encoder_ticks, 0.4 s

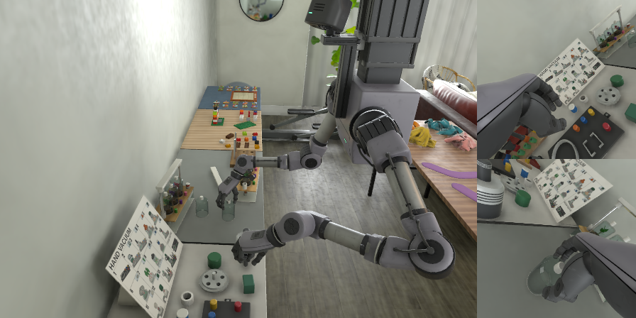R joints 11 10 75 38 -61 -51, 505 -281 81, 0 0 -100, 76 64 0, 58, tips 15 11 125, 24 84 126, 5 83 125, -11 40 64, -27 38 58. L joints -31 59 134 25 -44 32, 399 350 323, 16 -5 -99, -95 25 -17, 23, tips 15 -28 124, 22 -66 125, 5 -66 125, -11 -40 66, -27 -38 60. Torso joints 688. Base. Camera 399 1171 1092, 4 -89 -46, -100 -5 1
2172,2166,2906,2480,1356,1469,58,15,11,125,24,84,126,5,83,125,-11,40,64,-27,38,58,1698,2722,3568,2332,1552,2413,23,15,-28,124,22,-66,125,5,-66,125,-11,-40,66,-27,-38,60,688,0,0,2048

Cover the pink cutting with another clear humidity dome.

2147,2190,3080,2464,1238,1570,43,15,23,124,24,79,125,5,76,124,-11,40,61,-27,38,55,1699,2720,3568,2333,1550,2411,24,15,-28,124,22,-65,125,5,-66,125,-11,-40,66,-27,-38,60,688,0,0,2048
